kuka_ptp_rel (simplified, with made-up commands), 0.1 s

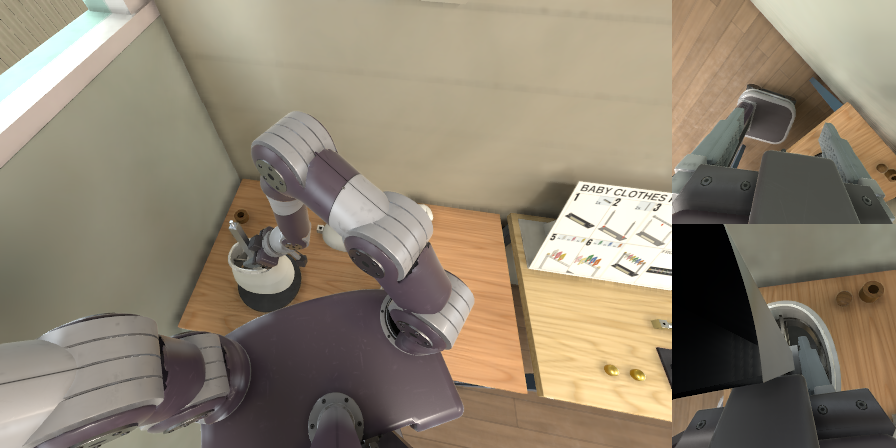R joints -37 41 18 119 -34 -40 2, 352 135 211, 23 62 -75, 94 -35 -1, 35. L joints 98 0 27 127 -1 24 1, 22 447 309, -1 4 -100, 99 14 -1, 94. Torso joints 752. Base. Camera 5 -16 911, 48 -13 -87, -27 -96 0

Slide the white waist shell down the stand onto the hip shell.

R: PTP_REL {A1 0.06, A2 0.21, A3 0.19, A4 -0.12, A5 0.18, A6 -0.49, A7 -0.33}
R: GRIP(50.3)
